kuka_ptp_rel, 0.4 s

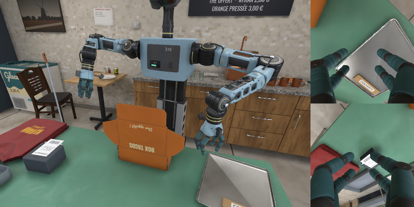R joints 31 99 -35 136 78 -67 -15, 400 -332 1047, 35 0 -94, 47 87 18, 28, tips 18 -22 131, 19 22 131, -19 22 131, -19 -22 131. L joints 65 80 -87 119 76 -73 -4, 376 331 913, 0 -1 -100, -71 70 0, 52, tips 19 34 131, 19 -34 131, -19 -34 131, -19 34 131. Torso joints 772. Base. Camera 967 349 1364, -83 -38 -41, -42 91 2

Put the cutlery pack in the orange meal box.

R: PTP_REL {A1 0.01, A2 0.23, A3 -0.11, A4 0.16, A5 0.00, A6 0.22, A7 0.08}
R: GRIP(27.5)
L: PTP_REL {A1 2.71, A2 -8.46, A3 -0.20, A4 -28.18, A5 6.98, A6 0.69, A7 1.44}
L: GRIP(53.0)
